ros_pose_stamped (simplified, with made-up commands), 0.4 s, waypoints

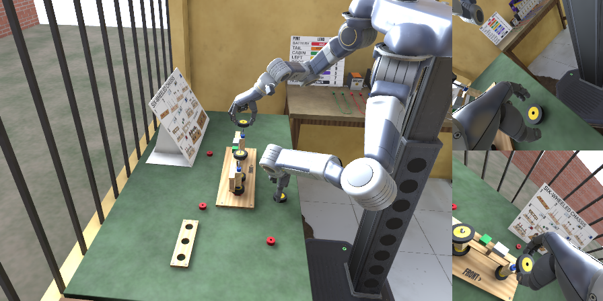R 467 -111 179, 3 0 -100, 100 0 3, 41, tips 16 17 125, 23 71 125, 6 74 125, -10 42 56, -22 42 51. L 314 121 38, -1 -3 -100, 26 97 -3, 70, tips 15 -4 125, 24 -89 125, 6 -89 126, -10 -40 66, -21 -39 60. Base. Camera 423 1048 776, 8 -84 -53, -99 -10 1
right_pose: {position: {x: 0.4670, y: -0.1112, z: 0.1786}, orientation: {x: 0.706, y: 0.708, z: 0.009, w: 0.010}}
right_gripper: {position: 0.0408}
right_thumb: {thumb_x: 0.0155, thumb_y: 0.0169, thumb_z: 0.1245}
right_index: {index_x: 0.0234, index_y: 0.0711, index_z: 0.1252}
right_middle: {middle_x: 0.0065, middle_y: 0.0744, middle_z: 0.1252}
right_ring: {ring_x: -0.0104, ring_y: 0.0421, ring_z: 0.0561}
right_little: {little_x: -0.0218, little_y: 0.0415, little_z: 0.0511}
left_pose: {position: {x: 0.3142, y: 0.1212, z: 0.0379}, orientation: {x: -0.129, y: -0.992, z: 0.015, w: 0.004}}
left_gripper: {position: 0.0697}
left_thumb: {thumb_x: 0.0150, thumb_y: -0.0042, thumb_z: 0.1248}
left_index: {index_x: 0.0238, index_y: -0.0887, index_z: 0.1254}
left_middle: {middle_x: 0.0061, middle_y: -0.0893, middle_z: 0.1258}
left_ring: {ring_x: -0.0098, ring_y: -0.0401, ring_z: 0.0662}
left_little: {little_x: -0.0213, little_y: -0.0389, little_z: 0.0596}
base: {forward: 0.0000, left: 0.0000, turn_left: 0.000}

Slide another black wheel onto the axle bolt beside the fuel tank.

right_pose: {position: {x: 0.4667, y: -0.1086, z: 0.1723}, orientation: {x: 0.705, y: 0.709, z: 0.011, w: 0.009}}
right_gripper: {position: 0.0259}
right_thumb: {thumb_x: 0.0150, thumb_y: 0.0259, thumb_z: 0.1235}
right_index: {index_x: 0.0234, index_y: 0.0701, index_z: 0.1252}
right_middle: {middle_x: 0.0065, middle_y: 0.0685, middle_z: 0.1235}
right_ring: {ring_x: -0.0106, ring_y: 0.0424, ring_z: 0.0558}
right_little: {little_x: -0.0212, little_y: 0.0411, little_z: 0.0514}
left_pose: {position: {x: 0.3141, y: 0.1200, z: 0.0374}, orientation: {x: -0.128, y: -0.992, z: 0.014, w: 0.004}}
left_gripper: {position: 0.0696}
left_thumb: {thumb_x: 0.0151, thumb_y: -0.0043, thumb_z: 0.1248}
left_index: {index_x: 0.0238, index_y: -0.0885, index_z: 0.1254}
left_middle: {middle_x: 0.0061, middle_y: -0.0894, middle_z: 0.1258}
left_ring: {ring_x: -0.0098, ring_y: -0.0401, ring_z: 0.0660}
left_little: {little_x: -0.0206, little_y: -0.0390, little_z: 0.0590}
base: {forward: -0.0001, left: 0.0000, turn_left: 0.000}
